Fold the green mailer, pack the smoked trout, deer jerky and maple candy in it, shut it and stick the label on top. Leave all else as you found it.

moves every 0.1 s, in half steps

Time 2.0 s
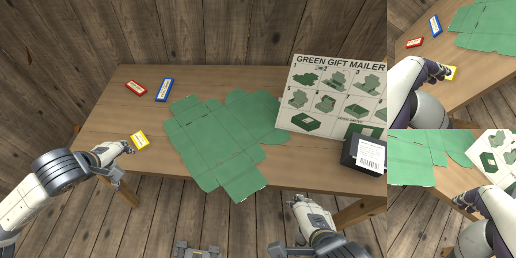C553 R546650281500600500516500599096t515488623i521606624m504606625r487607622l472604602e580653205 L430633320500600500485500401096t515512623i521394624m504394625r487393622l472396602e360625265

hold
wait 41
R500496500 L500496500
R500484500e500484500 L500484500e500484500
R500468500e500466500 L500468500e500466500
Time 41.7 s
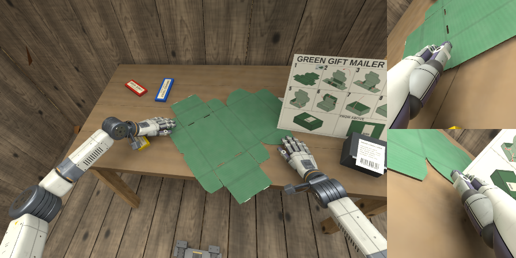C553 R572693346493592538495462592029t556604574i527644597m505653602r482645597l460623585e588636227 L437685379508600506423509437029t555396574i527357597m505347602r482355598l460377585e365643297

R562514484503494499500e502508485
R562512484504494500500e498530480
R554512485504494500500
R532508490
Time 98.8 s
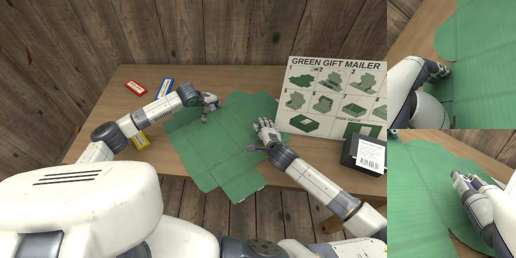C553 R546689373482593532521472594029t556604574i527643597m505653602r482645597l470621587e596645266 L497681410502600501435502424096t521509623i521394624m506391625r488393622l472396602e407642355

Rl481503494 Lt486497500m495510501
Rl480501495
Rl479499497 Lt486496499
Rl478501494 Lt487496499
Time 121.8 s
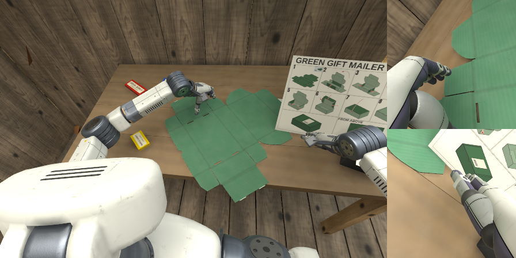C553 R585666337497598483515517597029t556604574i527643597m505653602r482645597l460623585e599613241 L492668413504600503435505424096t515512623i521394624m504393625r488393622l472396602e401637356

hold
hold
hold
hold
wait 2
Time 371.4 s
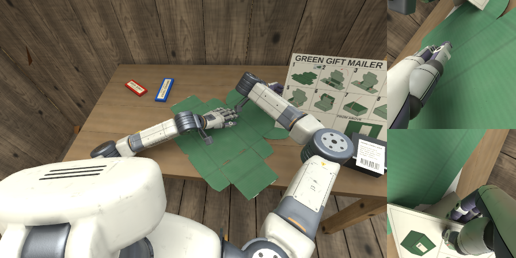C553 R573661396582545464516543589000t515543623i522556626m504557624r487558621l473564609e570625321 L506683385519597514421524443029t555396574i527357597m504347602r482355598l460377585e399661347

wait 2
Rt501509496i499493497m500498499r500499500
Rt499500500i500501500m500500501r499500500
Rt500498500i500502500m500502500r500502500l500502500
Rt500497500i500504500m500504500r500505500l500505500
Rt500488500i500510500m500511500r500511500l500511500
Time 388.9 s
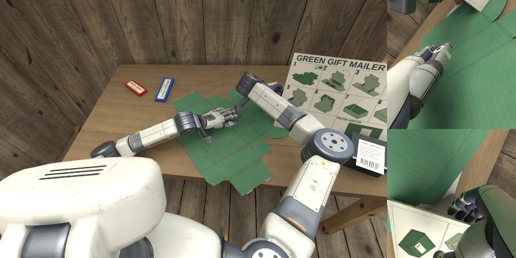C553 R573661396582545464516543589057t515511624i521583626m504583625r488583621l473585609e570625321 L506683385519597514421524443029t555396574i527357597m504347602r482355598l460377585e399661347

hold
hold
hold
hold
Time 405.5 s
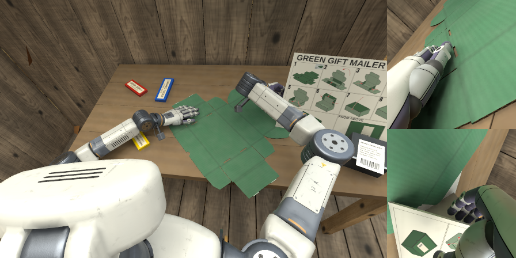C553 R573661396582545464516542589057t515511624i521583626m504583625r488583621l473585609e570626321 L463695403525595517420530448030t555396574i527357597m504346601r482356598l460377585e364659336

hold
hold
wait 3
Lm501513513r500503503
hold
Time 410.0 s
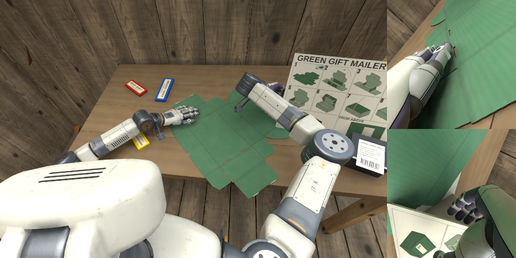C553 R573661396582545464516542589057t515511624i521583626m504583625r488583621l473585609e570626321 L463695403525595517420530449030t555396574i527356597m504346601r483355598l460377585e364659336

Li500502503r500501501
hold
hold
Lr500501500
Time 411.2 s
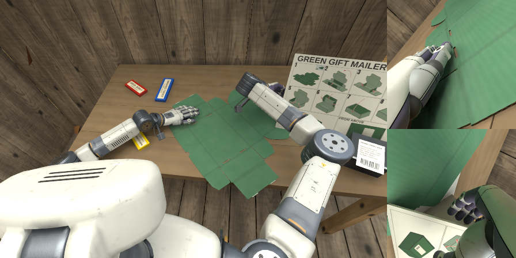C553 R573661396582545464516542589057t515511624i521583626m504583625r488583621l473585609e570626321 L463695403525595517420530449029t555396574i526357597m505347602r482356598l460377585e364659336

Li500503502
Li500502501r500501501
Li500500501
Lr500501502
Li500500501
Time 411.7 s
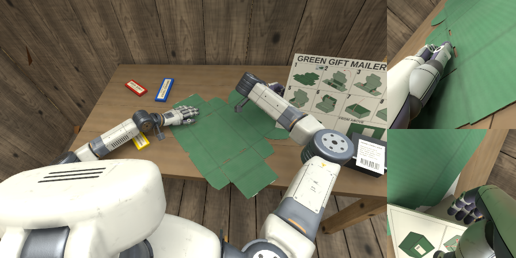C553 R573661396582545464516542589057t515511624i521583626m504583625r488583621l473585609e570626321 L463695403525595517420530448030t555396574i527357596m504346602r482356597l460377585e364659336

Li500502503m499517516
Li500503504
Li500504504m499517516
Li500503503m499517515r500501501
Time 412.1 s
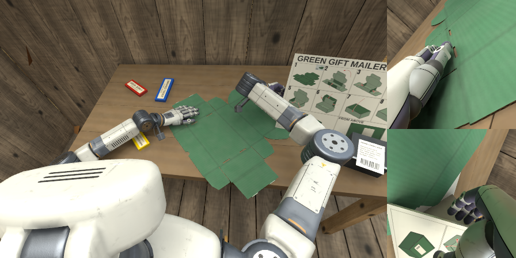C553 R573661396582545464516542589057t515511624i521583626m504583625r488583621l473585609e570626321 L463695403525595517420530448030t555396574i527357597m504346602r482355598l460377585e364659336

Li500503503
hold
Lm499517515r501501501
hold
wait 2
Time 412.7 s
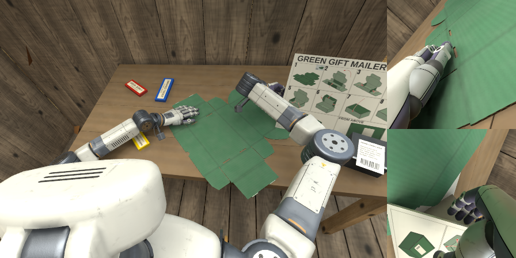C553 R573661396582545464516542589057t515511624i521583626m504583625r488583621l473585609e570626321 L463695403525595517420530448029t555396574i527357597m504347602r483355598l460377585e364659336

hold
Lm499517516r500501501
hold
hold
Li500503504m499518516
Lr499501501
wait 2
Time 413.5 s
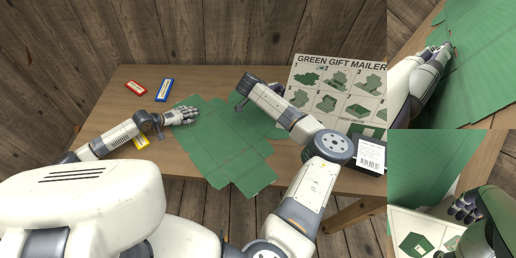C553 R573661395582545464516542589057t515511624i521583626m504583625r488583621l473585609e570626321 L463695403525595517420530449029t555396574i527357597m504347602r482355598l460377585e364659336

hold
hold
Li500502503
hold
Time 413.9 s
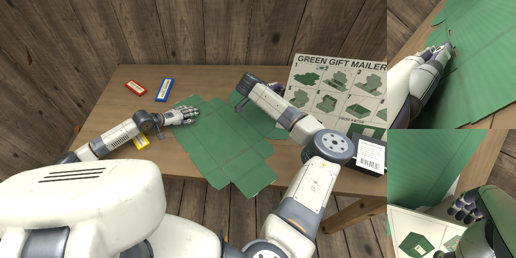C553 R573661395582545464516542589057t515511624i521583626m504583625r488583621l473585609e570626321 L463695403525595517420530449030t555396574i527356597m504347602r482355598l460377585e364659336

Li500503503
Li500506506
Li500505505
Li500502502
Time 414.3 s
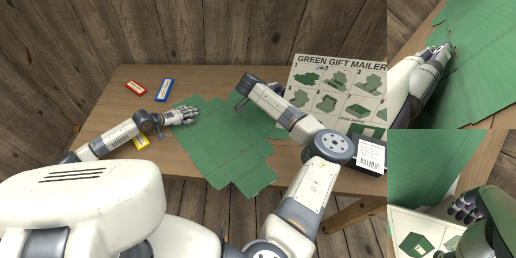C553 R573661395582545464516542589057t515511624i521583626m504583625r488583621l473585609e570626321 L463695403525595517420530449029t555396574i527357598m505347602r482356598l460377585e364659336

hold
Lr501500500
Li500502502
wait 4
Lm498518515r500500501
hold
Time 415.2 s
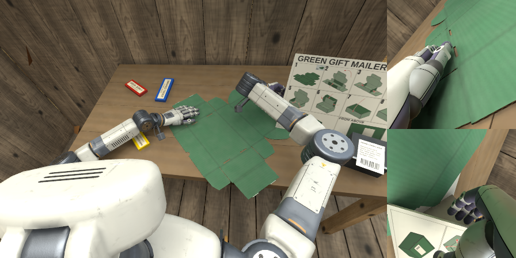C553 R573661396582545464516542589057t515511624i521583626m504583625r488583621l473585609e570626321 L463695403525595517420530449030t555396574i527357597m505347601r483354597l460377585e364659336

hold
Lm498519516
Lm498518516r499500500
Lr499500499
Lr499501500
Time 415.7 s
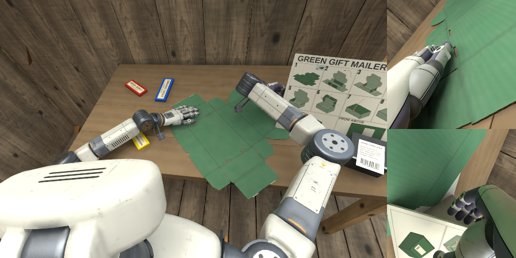C553 R573661396582545464516542589057t515511624i521583626m504583625r488583621l473585609e570626321 L463695403525595517420530449030t555396574i527357597m504347601r482355597l460377585e364659336

Lm498518517
hold
Lm498519517r500499498
Lm498518516r500499498
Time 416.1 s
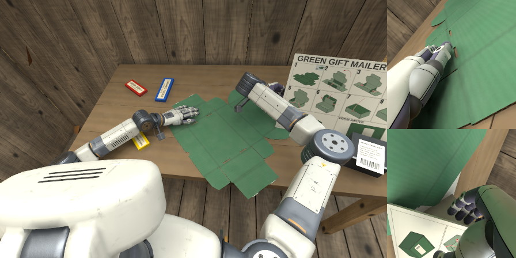C553 R573661395582545464516542589057t515511624i521583626m504583625r488583621l473585609e570626321 L463695403525595518420531449029t555396574i527357597m504347602r482356599l460377585e364659336

Lr500499498
Li500501502r500499497
Li500501501m499518516r500499497
Li500501501r501499497
Lr501498496
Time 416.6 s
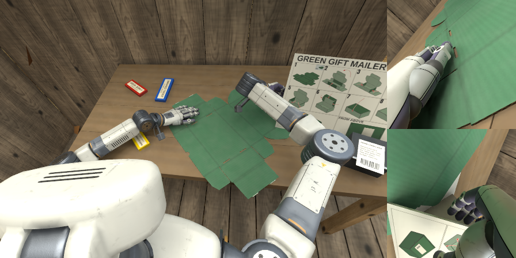C553 R573661395582545464516542589057t515511624i521583626m504583625r488583621l473585609e570626321 L463695403525595518420531449029t555396574i527357597m504347602r482356598l460377585e364659336

Lr501497494
Lr500497493
Lm499518516r500496493
Lr500500498
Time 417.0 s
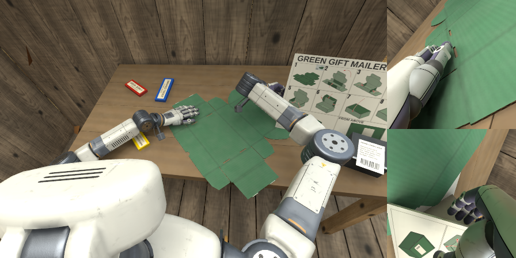C553 R573661396582545464516542589057t515511624i521583626m504583625r488583621l473585609e570626321 L463695403525595517420531449030t555396574i527356597m504346602r482352592l460377585e364659336

Lr500502503
Lr500502504
Lr500502504
hold
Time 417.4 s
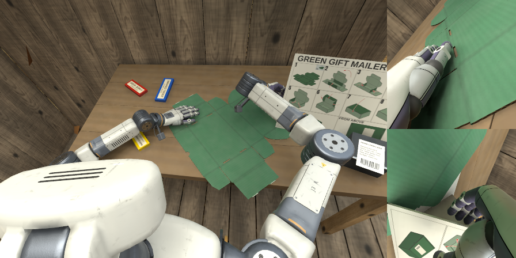C553 R573661395582545464516542589057t515511624i521583626m504583625r488583621l473585609e570626321 L463695403525595517420530449030t555396574i527356596m504346601r483354597l460377585e364659336

Li500502502
hold
Lr499500500
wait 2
Lm499519517r500501501
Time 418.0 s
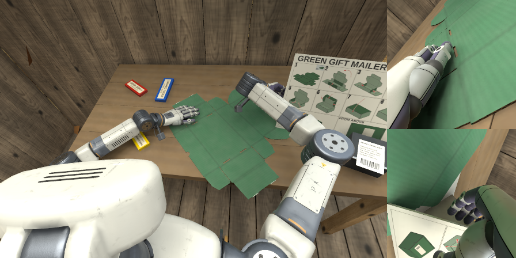C553 R573661396582545464516542589057t515511624i521583626m504583625r488583621l473585609e570626321 L463695403525595517420530449030t555396574i527356596m504346602r482354597l460377585e364659336

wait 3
Li499502503
Lm499520517r501501500
hold
Li500501501
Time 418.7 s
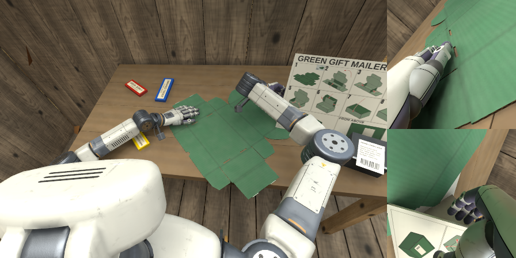C553 R573661396582545464516542589057t515511624i521583626m504583625r488583621l473585609e570626321 L463695403525595517420530449030t555396574i527356597m504347602r482355597l460377585e364659336

Lr500501502
Lr500500501
Li500502502
hold
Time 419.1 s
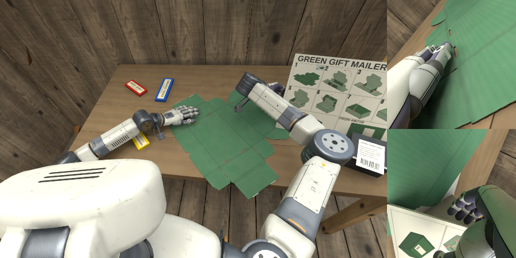C553 R573661396582545464516542589057t515511624i521583626m504583625r488583621l473585609e570626321 L463695403525595517420530449030t555396574i527356597m505347602r483355597l460377585e364659336

hold
Li500502502
hold
hold
hold
Lr499500500
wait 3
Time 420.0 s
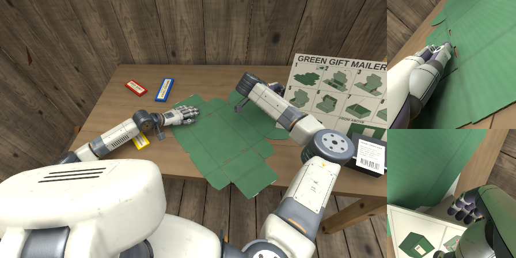C553 R573661395582545464516542589057t515511624i521583626m504583625r488583621l473585609e570626321 L463695403525595517420530449029t555396574i527357597m505347602r482355597l460377585e364659336

hold
Lr501500500
Lm498519517
hold
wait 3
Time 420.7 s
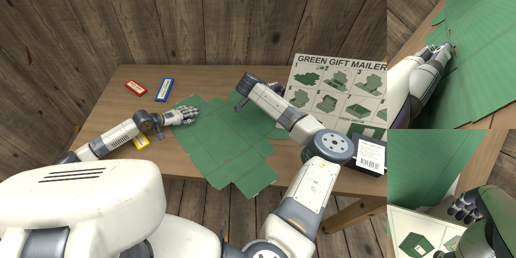C553 R573661395582545464516542589057t515511624i521583626m504583625r488583621l473585609e570626321 L463695403525595517420530449030t555396574i527357597m505346601r483355597l460377585e364659336

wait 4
Lm498520518
hold
hold
hold
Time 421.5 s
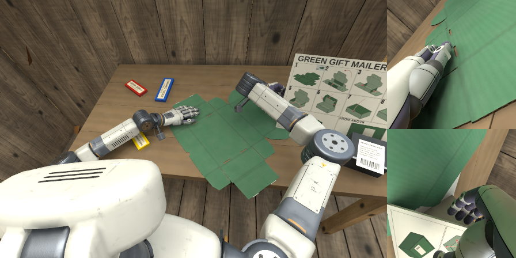C553 R573661395582545464516542589057t515511624i521583626m504583625r488583621l473585609e570626321 L463695403525595517420530449030t555396574i527357597m505346602r483355597l460377585e364659336

hold
hold
hold
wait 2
Li500502503m497521517
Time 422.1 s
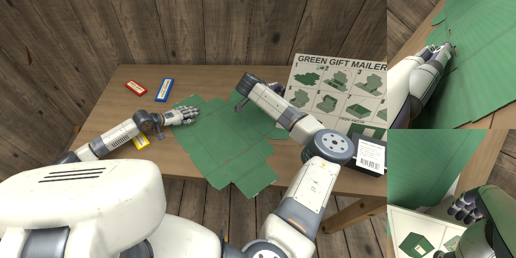C553 R573661396582545464516542589057t515511624i521583626m504583625r488583621l473585609e570626321 L463695403525595517420530449030t555396574i527357597m505346602r483355597l460377585e364659336

hold
hold
hold
Lm498521518
hold
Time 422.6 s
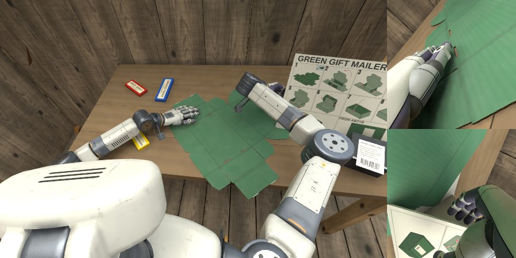C553 R573661395582545464516542589057t515511624i521583626m504583625r488583621l473585609e570626321 L463695403525595517420530449029t555396574i527356597m504347602r483355597l460377585e364659336

hold
hold
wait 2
Li500502502
hold
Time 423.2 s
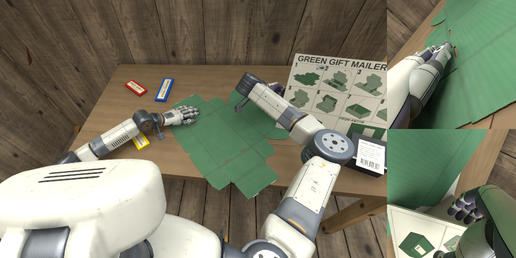C553 R573661395582545464516542589057t515511624i521583626m504583625r488583621l473585609e570626321 L463695403525595517420530449029t555396574i527356597m504347602r483355597l460377585e364659336

Li500502501
Li500501501
hold
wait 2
Lm499521519
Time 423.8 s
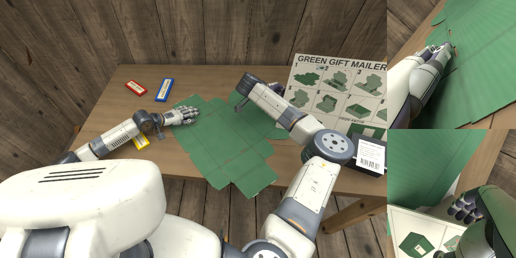C553 R573661396582545464516542589057t515511624i521583626m504583625r488583621l473585609e570626321 L463695403525595517420530449030t555396574i527356597m504347602r483355597l460377585e364659336

Li500502502
hold
Lm499520518
Lm499521518
hold
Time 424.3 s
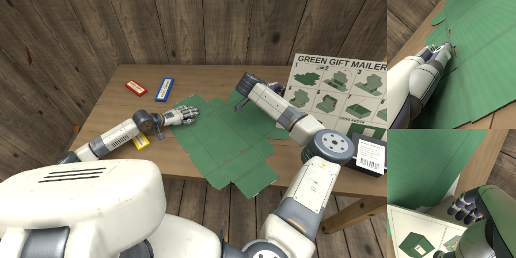C553 R573661396582545464516542589057t515511624i521583626m504583625r488583621l473585609e570626321 L463695403525595517420530449030t555396574i527357597m504346602r483355597l460377585e364659336

hold
Lm498521518
Lm498519517
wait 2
Lm498520517
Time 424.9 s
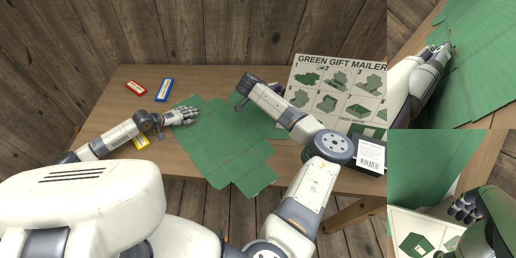C553 R573661395582545464516542589057t515511624i521583626m504583625r488583621l473585609e570626321 L463695403525595517420530449030t555396574i527357597m505346602r483355597l460377585e364659336

Li500501502
hold
hold
Li500502502
Li499503503
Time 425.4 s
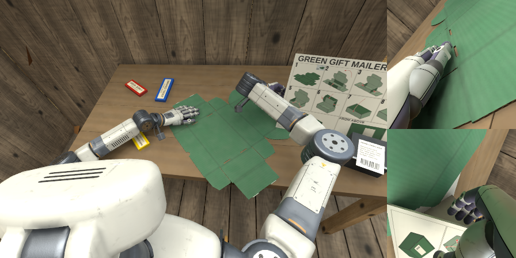C553 R573661395582545464516542589057t515511624i521583626m504583625r488583621l473585609e570626321 L463695403525595517420530449030t555396574i527356597m504346602r483355597l460377585e364659336

Li499502502
Li500501501m498520517
Li500501501
hold
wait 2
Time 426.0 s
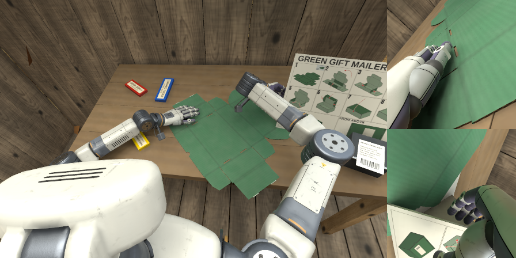C553 R573661395582545464516542589057t515511624i521583626m504583625r488583621l473585609e570626321 L463695403525595517420530449030t555396574i527356597m504346602r483355597l460377585e364659336

hold
Li500502502
hold
hold
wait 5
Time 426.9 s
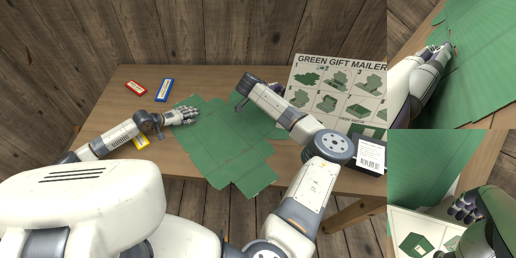C553 R573661396582545464516542589057t515511624i521583626m504583625r488583621l473585609e570626321 L463695403525595517420530449030t555396574i527357597m504347602r483355597l460377585e364659336

hold
hold
hold
hold
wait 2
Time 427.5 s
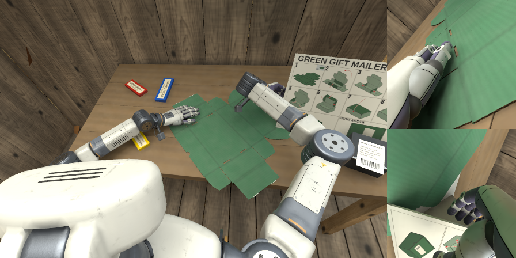C553 R573661395582545464516542589057t515511624i521583626m504583625r488583621l473585609e570626321 L463695403525595517420530449029t555396574i527357597m504347602r483355597l460377585e364659336

hold
Lm498520517
Li501501502
hold
hold
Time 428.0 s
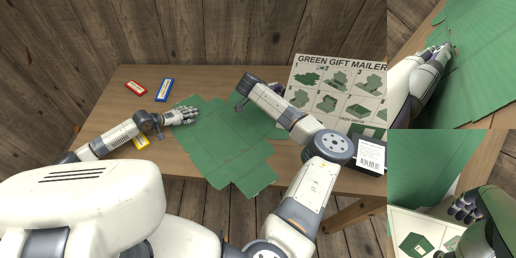C553 R573661395582545464516542589057t515511624i521583626m504583625r488583621l473585609e570626321 L463695403525595517420530449030t555396574i527356597m504347602r483355597l460377585e364659336

Li500501501
Li500502502
Li500501501
hold
Lm498520518
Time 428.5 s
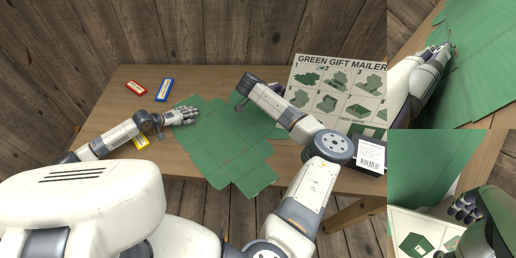C553 R573661395582545464516542589057t515511624i521583626m504583625r488583621l473585609e570626321 L463695403525595517420530449030t555396574i527356596m504346602r483355597l460377585e364659336

hold
Li499501501
Lm498521518
hold
Li500502502
Li500502502
hold
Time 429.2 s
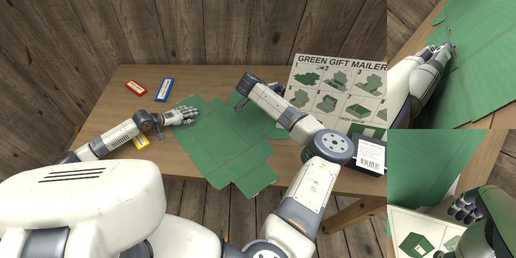C553 R573661395582545464516542589057t515511624i521583626m504583625r488583621l473585609e570626321 L463695403525595517420530449030t555396574i527357597m504347602r483355597l460377585e364659336

hold
hold
hold
hold
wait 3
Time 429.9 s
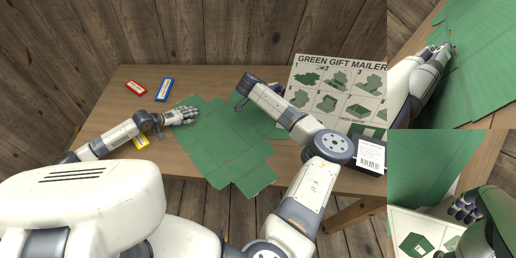C553 R573661395582545464516542589057t515511624i521583626m504583625r488583621l473585609e570626321 L463695403525595517420530449030t555396574i527357597m504347602r483355597l460377585e364659336

hold
Lm499521517
hold
hold
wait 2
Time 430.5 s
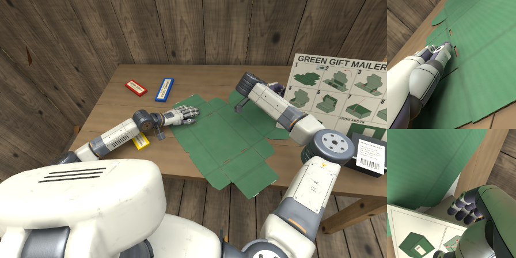C553 R573661396582545464516542589057t515511624i521583626m504583625r488583621l473585609e570626321 L463695403525595517420530449029t555396574i527357597m504347602r483355597l460377585e364659336

Lm498521518
hold
hold
hold
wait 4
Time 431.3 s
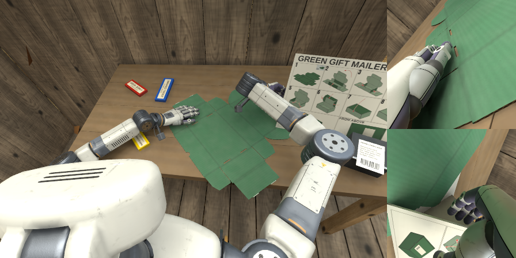C553 R573661395582545464516542589057t515511624i521583626m504583625r488583621l473585609e570626321 L463695403525595517420530449029t555396574i527357597m504347602r483355597l460377585e364659336

hold
hold
hold
hold
hold
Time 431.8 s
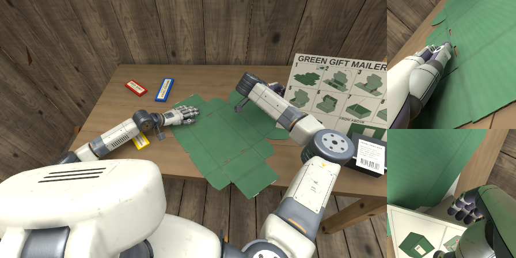C553 R573661395582545464516542589057t515511624i521583626m504583625r488583621l473585609e570626321 L463695403525595517420530449029t555396574i527357597m504347602r483355597l460377585e364659336

hold
Li501501502
hold
hold
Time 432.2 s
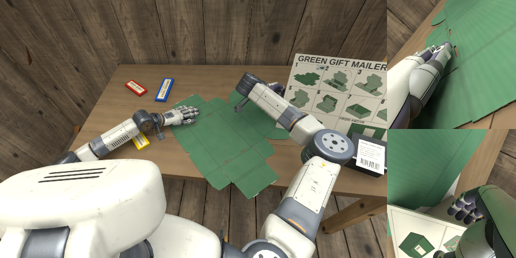C553 R573661395582545464516542589057t515511624i521583626m504583625r488583621l473585609e570626321 L463695403525595517420530449030t555396574i527356597m504347602r483355597l460377585e364659336

Li500501501m499521519
hold
hold
Li500500499m498520518
